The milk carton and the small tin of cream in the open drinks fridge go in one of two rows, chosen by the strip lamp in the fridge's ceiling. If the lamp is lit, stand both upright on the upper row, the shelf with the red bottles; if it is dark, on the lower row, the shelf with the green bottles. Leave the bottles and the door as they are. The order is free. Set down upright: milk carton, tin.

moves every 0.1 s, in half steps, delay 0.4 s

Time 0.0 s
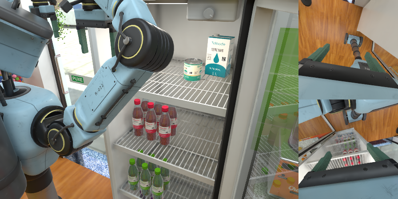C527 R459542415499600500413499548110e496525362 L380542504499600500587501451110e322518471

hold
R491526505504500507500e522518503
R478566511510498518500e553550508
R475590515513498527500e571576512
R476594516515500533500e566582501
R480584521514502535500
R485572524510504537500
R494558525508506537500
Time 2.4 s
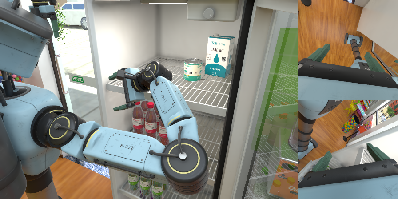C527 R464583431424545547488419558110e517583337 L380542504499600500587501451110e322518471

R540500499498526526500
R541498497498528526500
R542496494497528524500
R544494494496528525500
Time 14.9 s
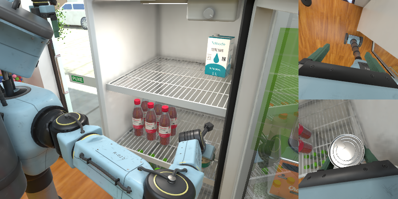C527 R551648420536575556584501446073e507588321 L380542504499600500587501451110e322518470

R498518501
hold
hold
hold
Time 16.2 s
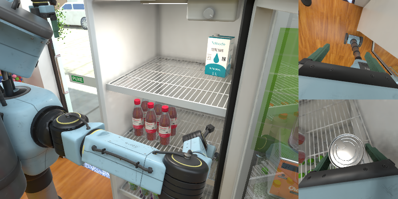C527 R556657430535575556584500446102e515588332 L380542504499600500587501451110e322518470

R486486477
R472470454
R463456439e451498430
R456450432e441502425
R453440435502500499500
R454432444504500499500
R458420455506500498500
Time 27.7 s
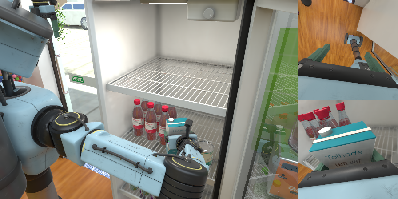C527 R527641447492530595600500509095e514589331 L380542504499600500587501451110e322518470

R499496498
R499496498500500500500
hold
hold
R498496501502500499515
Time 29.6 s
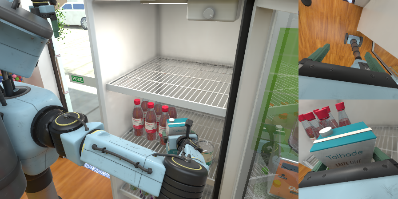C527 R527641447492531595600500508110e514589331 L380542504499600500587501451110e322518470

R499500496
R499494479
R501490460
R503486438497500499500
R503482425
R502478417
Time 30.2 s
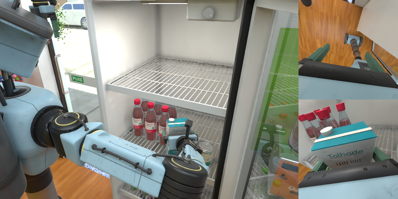C527 R527641447492530595600500508110e513589330 L380542504499600500587501451110e322518470

R496476417
R484476425
R476476434
R476478447500500500500
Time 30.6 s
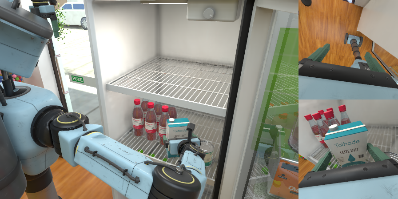C527 R528638434493531595600499508110e506587320 L380542504499600500587501451110e322518471

R480482460
R489492478
hold
R500500500
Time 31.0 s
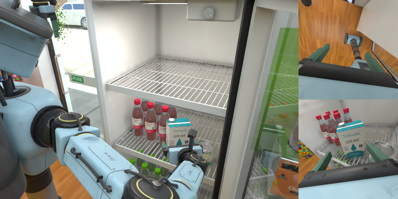C527 R524632416493531595600499508110e492580307 L380542504499600500587501451110e322518471

hold
hold
hold
hold
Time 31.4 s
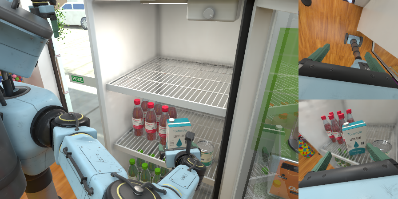C527 R522630412493531595600499508110e489579305 L380542504499600500587501451110e322518471

hold
hold
hold
hold
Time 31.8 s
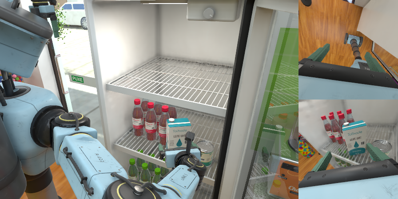C527 R522630412493531595600499508110e489579305 L380542504499600500587501451110e322518470

hold
hold
hold
hold
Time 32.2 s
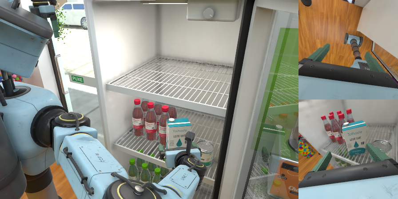C527 R522630412493531595600499508110e489579305 L380542504499600500587501451110e322518470

hold
hold
hold
hold
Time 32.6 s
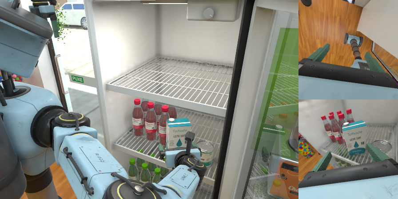C527 R522630412493531595600499508110e489579305 L380542504499600500587501451110e322518470

done
